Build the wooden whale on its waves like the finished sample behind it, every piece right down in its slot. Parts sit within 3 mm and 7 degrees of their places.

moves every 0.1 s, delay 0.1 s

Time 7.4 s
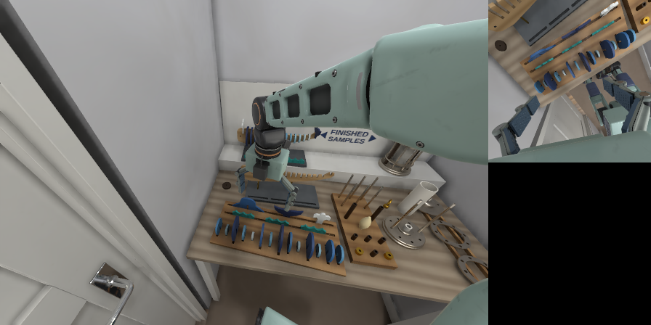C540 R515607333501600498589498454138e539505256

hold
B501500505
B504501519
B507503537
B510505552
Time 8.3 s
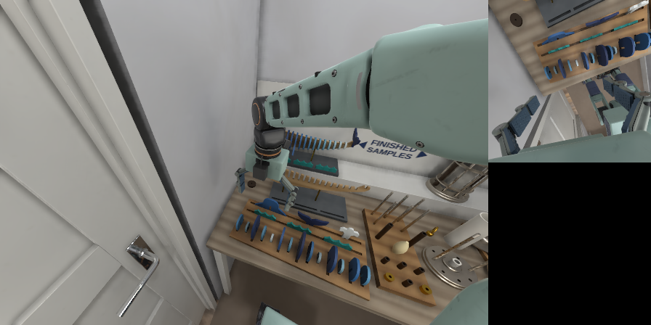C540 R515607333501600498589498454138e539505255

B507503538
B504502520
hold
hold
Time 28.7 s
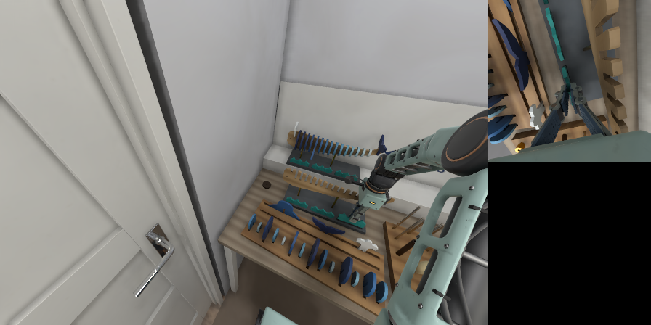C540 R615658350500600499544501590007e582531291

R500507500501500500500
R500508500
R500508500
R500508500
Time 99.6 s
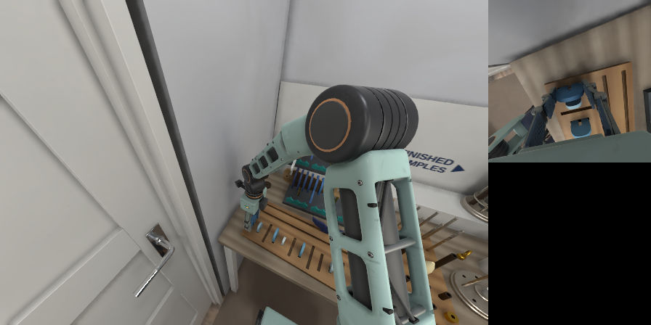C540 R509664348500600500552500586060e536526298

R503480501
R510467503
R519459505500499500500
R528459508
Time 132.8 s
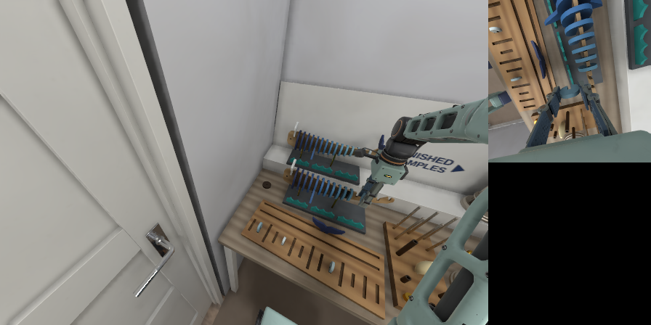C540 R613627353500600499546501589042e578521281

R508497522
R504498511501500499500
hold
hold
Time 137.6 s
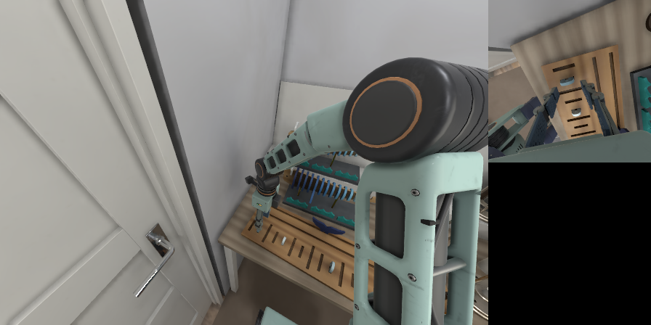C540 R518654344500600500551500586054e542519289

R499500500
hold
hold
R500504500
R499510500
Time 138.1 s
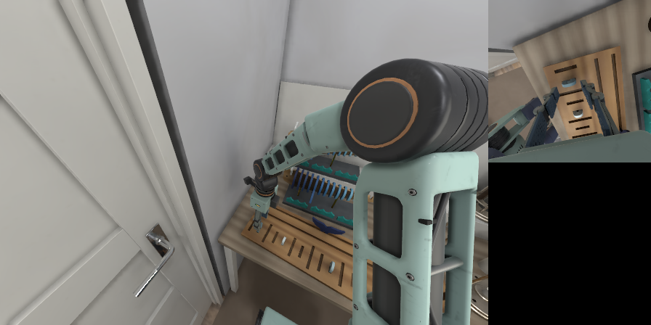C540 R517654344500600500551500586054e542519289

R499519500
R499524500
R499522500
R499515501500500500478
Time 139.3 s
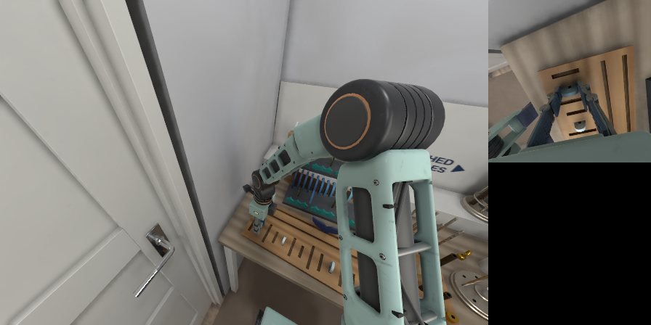C540 R517665344500600500551500586038e540524297

R511477502
R523473504
R535472505500499500500
R543474507
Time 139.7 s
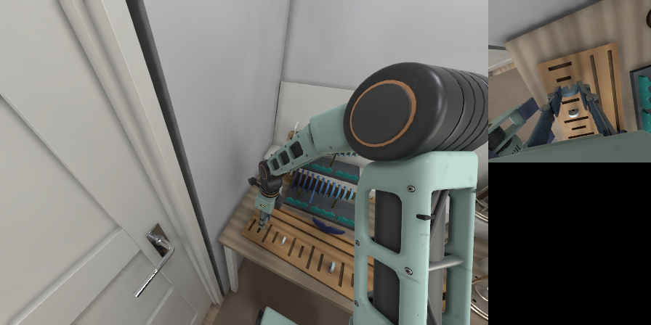C540 R523655345500600500551500586038e543520291

R547477508500499499500
R549479508
R548481507499499499500
R549482508
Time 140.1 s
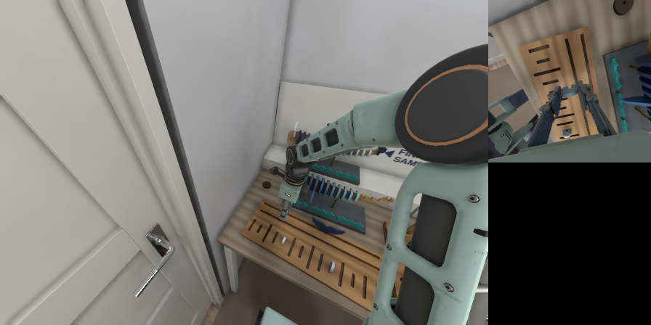C540 R544645348500600500550500587038e552516284

R549483508500499500500
R550483508500498500500
R550483508
R550484508500499499500
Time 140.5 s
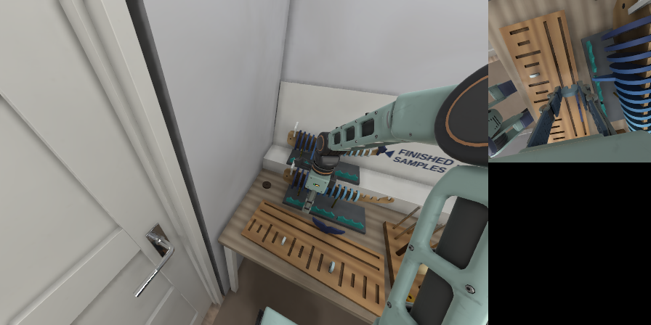C540 R565637352500600499548501588038e560515281

R551484509
R550485508500499499500
R551485508
R550486509
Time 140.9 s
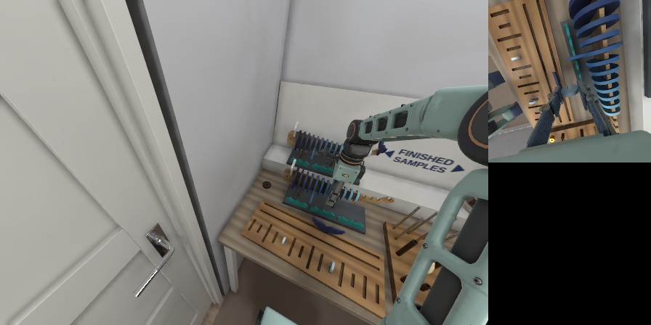C540 R587630355500600499547501588038e567517281

R551487509500499500500
R551488509500498500500
R550490508
R547494507501499499500
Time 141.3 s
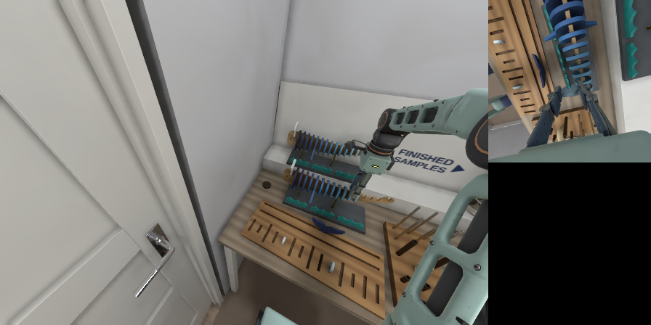C540 R610624359500600499545501589038e577522283

R534500506
R520504504
R508504502
R502502500500500499500
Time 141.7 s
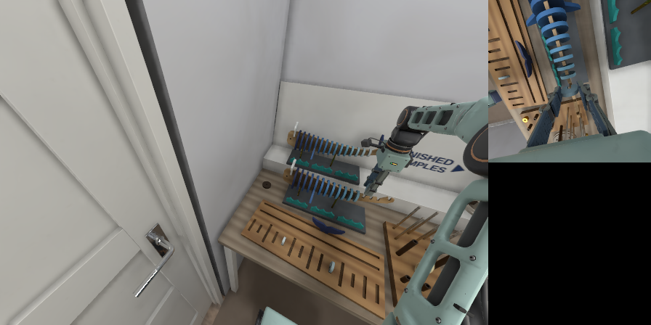C540 R622625361500600499545500590038e584528286

hold
hold
R499506500
R499511500
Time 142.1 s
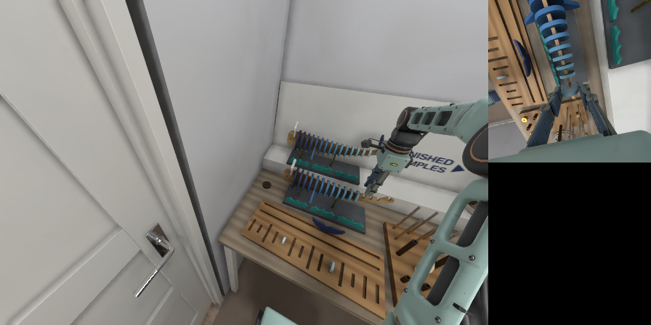C540 R623625361501600499544500590038e584528286

R499515500
R499516500
R500517500
R500517500
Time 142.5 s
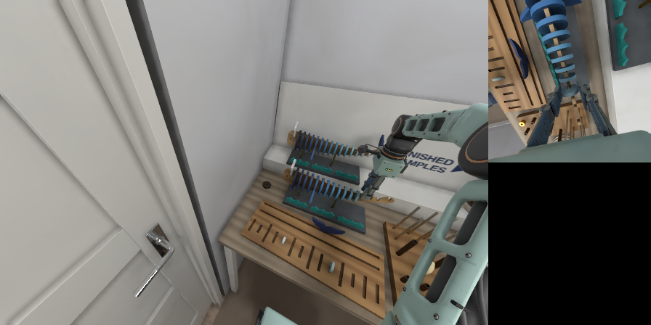C540 R622632361501600499545500590038e585530288

R500516500
R500513500
R500508500
hold
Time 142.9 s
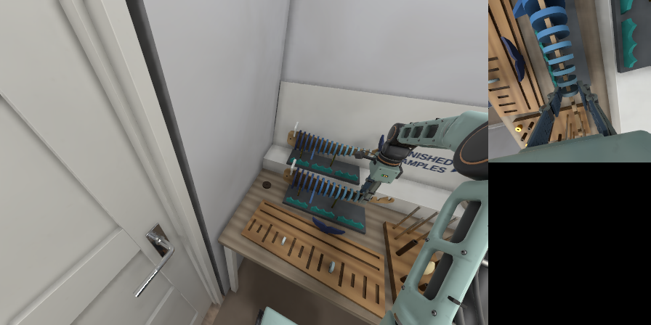C540 R622638361501600499544500590038e586532289

hold
R500501500500500501512
hold
hold
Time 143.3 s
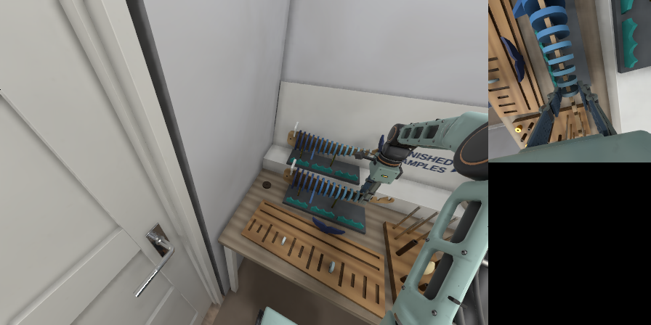C540 R622638361500600499545500590042e586532289

R500500500
R500495500
R500487500
R499477498
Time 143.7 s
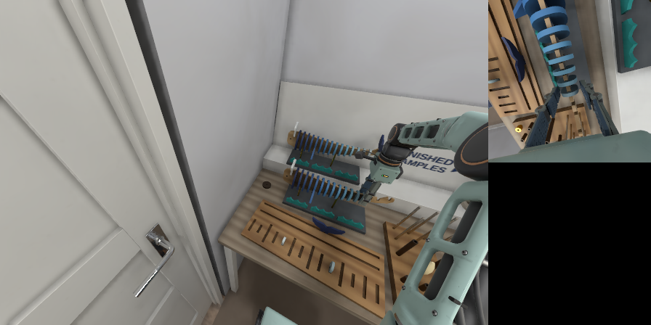C540 R622637361500600499545500590050e586532289

R496471495
R488475486
R477488473500501500500
R469502463500502500500
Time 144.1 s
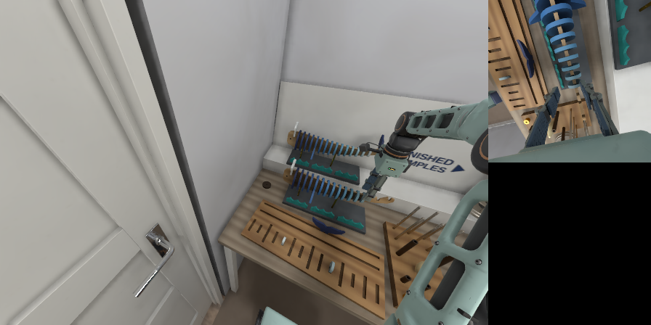C540 R619627357500600500545500589050e583526284

R467513460500502500500
R467520459
R468522459499502501500
R467524459499502501500
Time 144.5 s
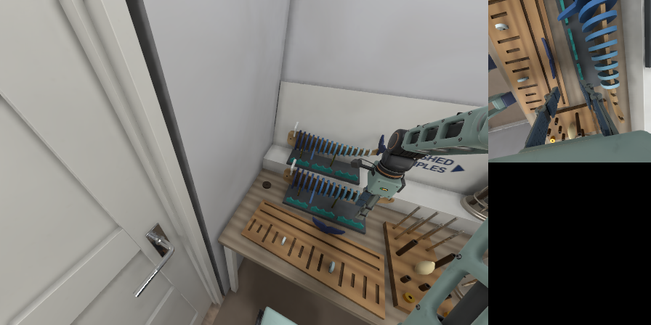C540 R605633340501600501547499588050e574516273

R467525461499502500500
R468526461
R469526461500502501500
R469526462500502501500
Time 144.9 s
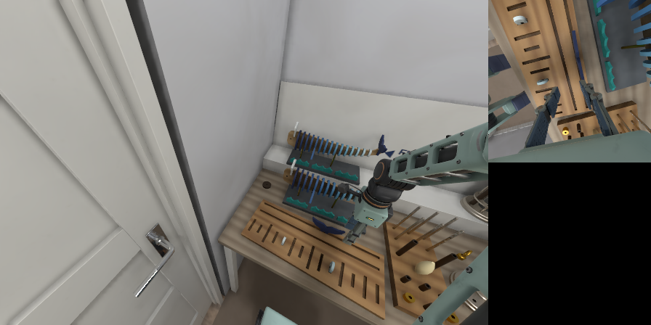C540 R591643323501600500549499587050e567511266

R470527463
R475525469499501501500
R484519480
R491511489
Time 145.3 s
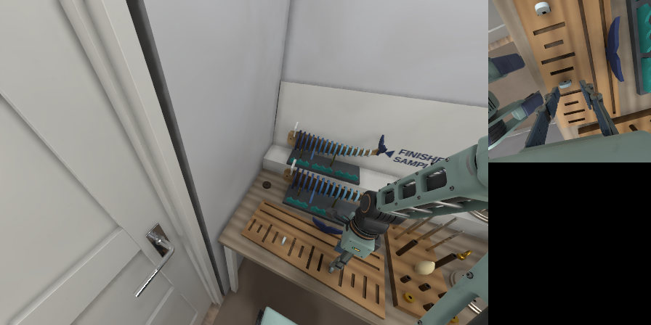C540 R580654308500600500551500586050e564509264

R496505496
hold
hold
hold
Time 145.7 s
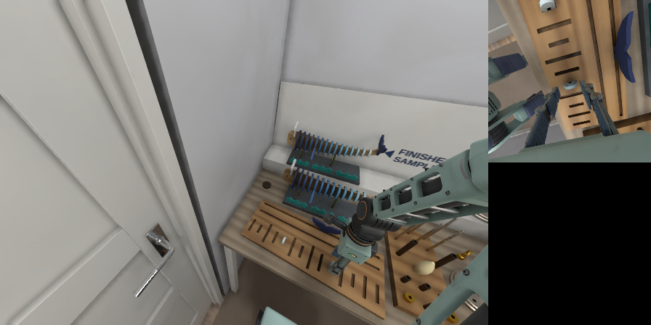C540 R578656307500600500551500586050e564510265

R501508500
R502516500
R502521500
R502521500500500499478
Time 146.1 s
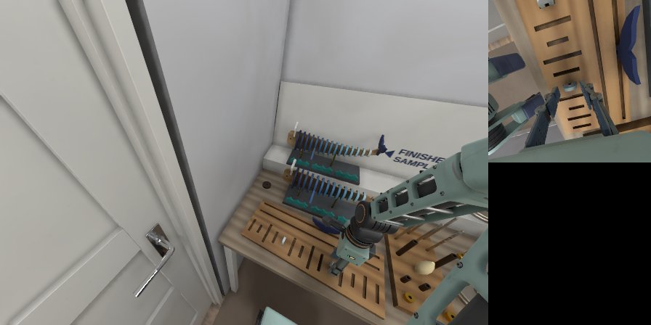C540 R579661307500600500551500586050e566511268

R501514500
R500505501
R500500500
hold
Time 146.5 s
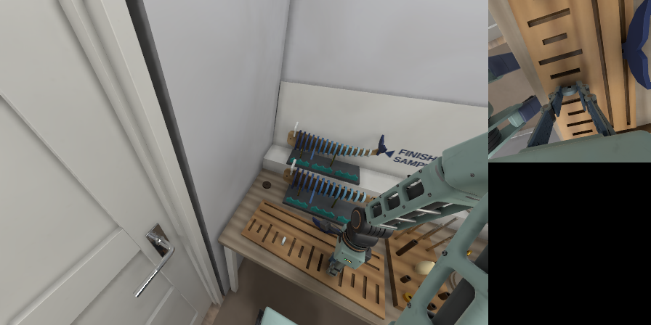C540 R579666307500600500551500586034e569514275

R500499500
R500497500
R500491500500499500490
R502483501
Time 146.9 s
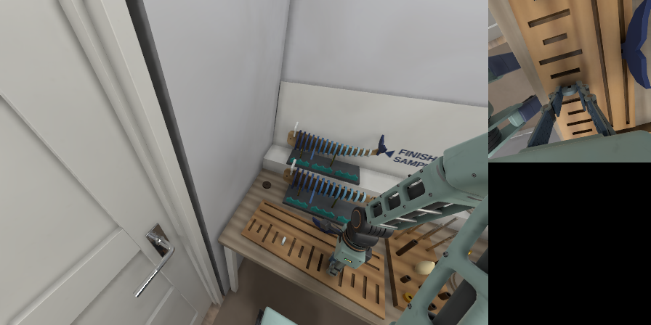C540 R579665307500600500551500586034e568514274

R506471507
R513461514
R520459521
R525464526500499500500
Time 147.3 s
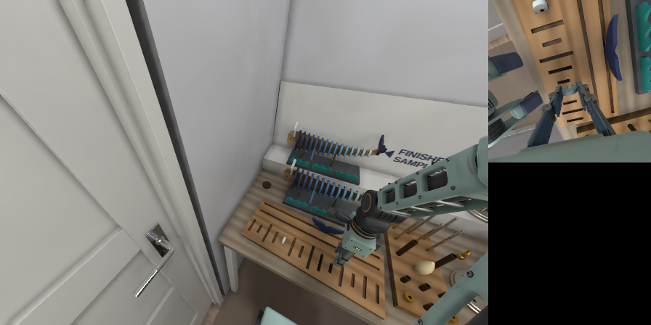C540 R583651311501600500551500586033e565509265

R530468532500498500500
R532473534
R534477535500499500500
R535479537500498500500e514510518
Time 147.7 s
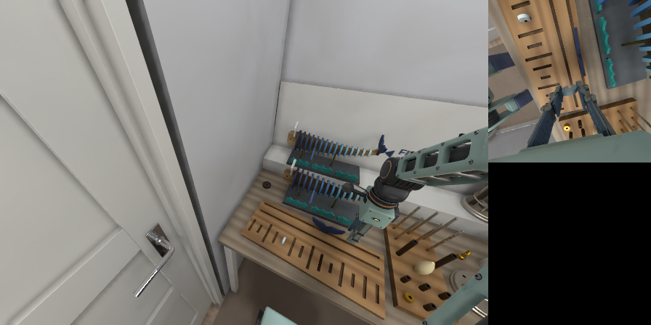C540 R595638324500600500549500587033e566509263

R535482537
R535484538500499499500
R537485538501499499500
R537487538501498499500
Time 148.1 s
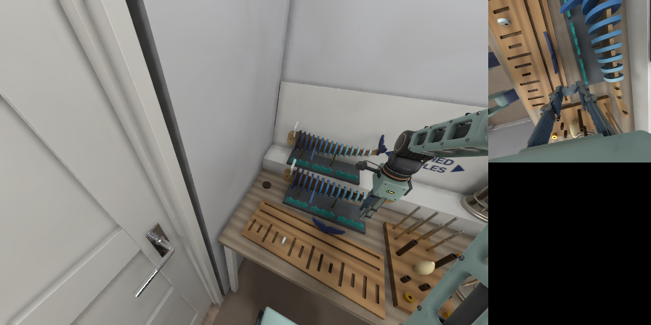C540 R611630341500600499547501588033e573515272

R535488536
R533489535501499499500
R525492527501499499500
R516496517
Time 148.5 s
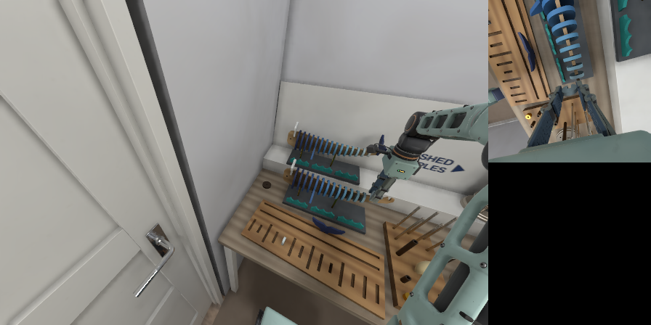C540 R625625355500600499545501589033e583525282

R508498508
R503499503
hold
hold
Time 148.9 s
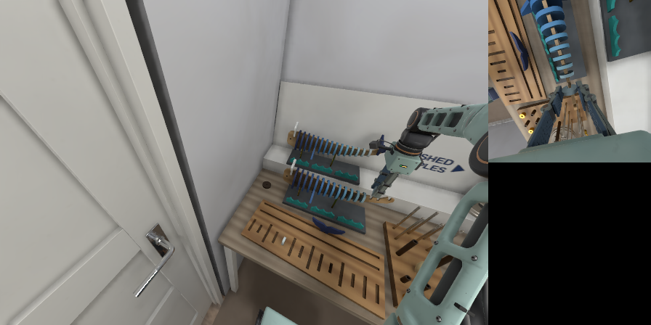C540 R628624359501600500545500589033e585529286

R499505500
R499510500500499501500
R499514500
R500515500
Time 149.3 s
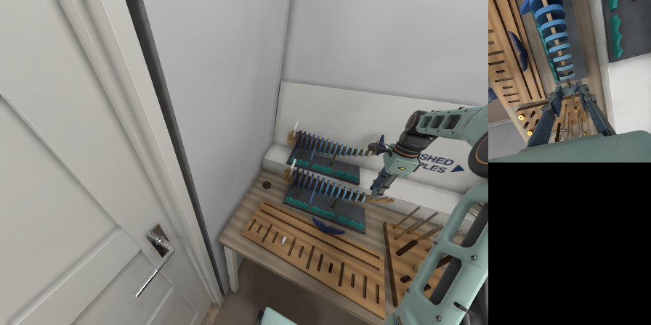C540 R628627359500600500544500590033e586529286

R500516500
R500516500
R500515500
R500512500
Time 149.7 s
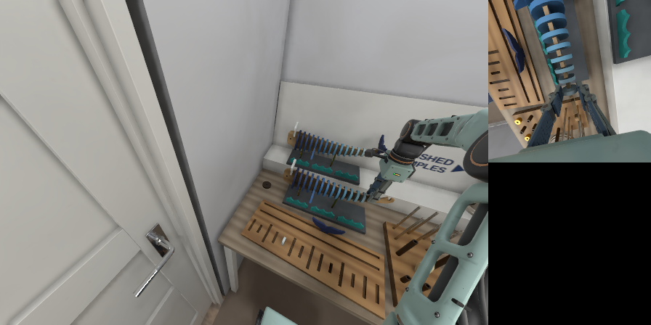C540 R628634359500600500544500590033e587531287

R500507500
hold
hold
R500502500500500500512
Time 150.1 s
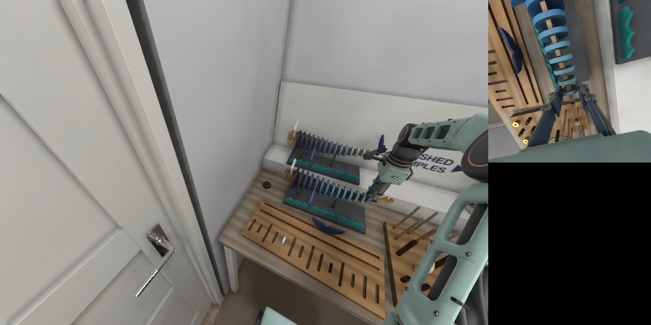C540 R628636359500600500544500590033e588532288

hold
hold
hold
R500495500
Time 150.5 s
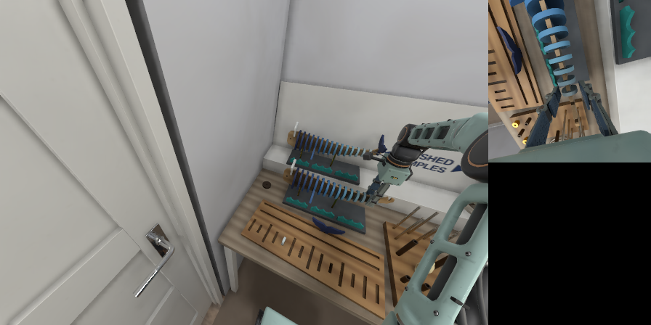C540 R628637359500600500544500590046e588532288

R500488500
R496478499
R489469496
R476471492500501500500
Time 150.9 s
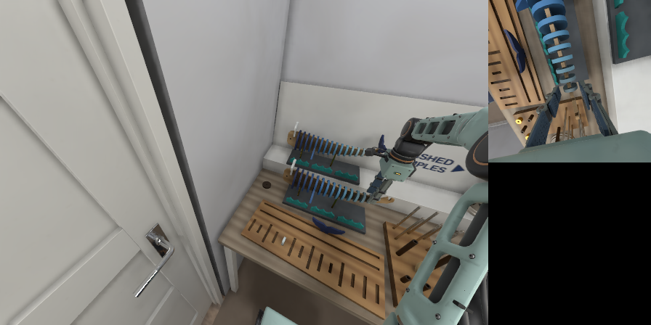C540 R626630358500600500544500590046e586530286

R462483488
R454496485500501500500
R450505484499501500500
R450512484499502501500
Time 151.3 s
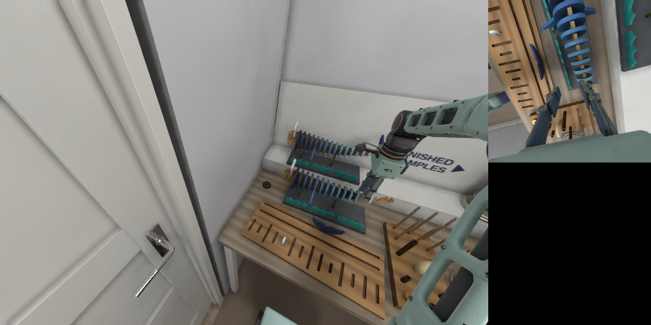C540 R610624353501600501545499589046e577520280

R451516485
R453518484500501500500
R453520484500501500500
R453521485499501501500
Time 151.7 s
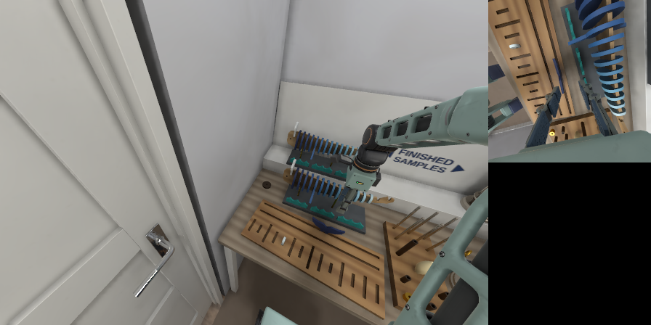C540 R589631346501600500547499588046e568514275

R454522485499501501500
R454522485500502501500
R454522485
R454523485500501500500
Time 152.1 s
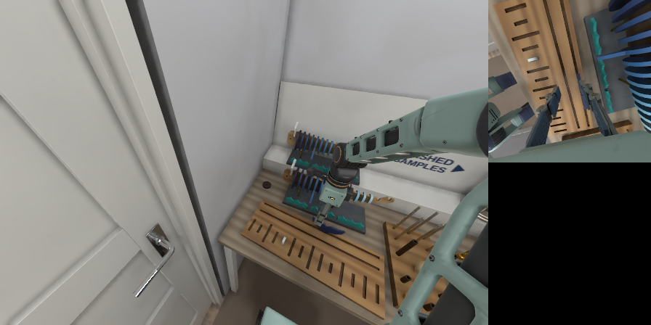C540 R569641339500600500549500587046e561512274

R455523485499501500500
R455523485
R457524486500501501500
R465521489
